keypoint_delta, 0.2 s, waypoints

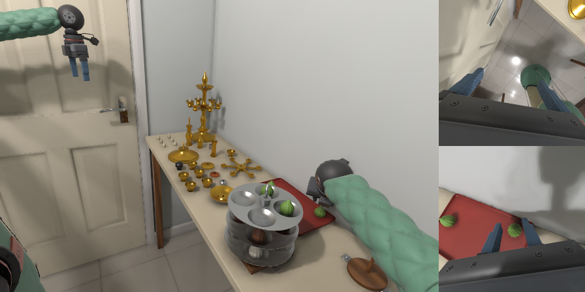R 372 455 637, 30 76 57, 89 0 -46, 40. L -557 164 998, 0 100 0, 73 0 -68, 110. Base. Camera 521, 3 40 91, 100 -6 0

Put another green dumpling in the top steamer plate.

R500533500499500501499501501 L500500500499500500499500499
